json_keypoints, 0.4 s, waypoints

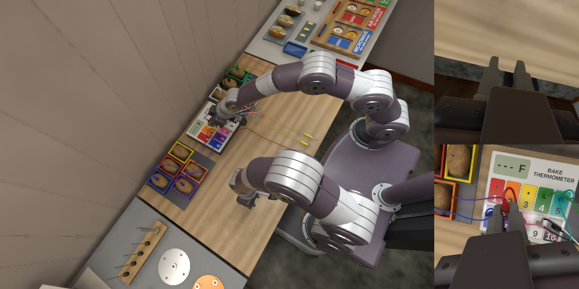R 604 26 159, 45 18 -87, 36 -93 -1, 11. L 295 210 117, -20 -2 -98, 10 -100 0, 25. Base. Camera 247 344 1017, 30 -26 -92, -83 -54 -12
{"right": {"points": [549.3, 4.3, 263.8, 598.2, 40.4, 159.2, 609.3, 11.3, 159.0]}, "left": {"points": [319.4, 212.3, 234.2, 297.3, 187.3, 116.7, 292.8, 232.5, 116.7]}, "base": [0.0, 0.0, 0.000]}

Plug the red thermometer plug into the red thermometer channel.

{"right": {"points": [565.3, 25.3, 244.3, 628.6, 62.9, 149.0, 636.5, 44.6, 149.1]}, "left": {"points": [319.3, 212.1, 234.2, 297.2, 187.1, 116.7, 292.8, 232.4, 116.8]}, "base": [-0.2, -0.1, 0.000]}
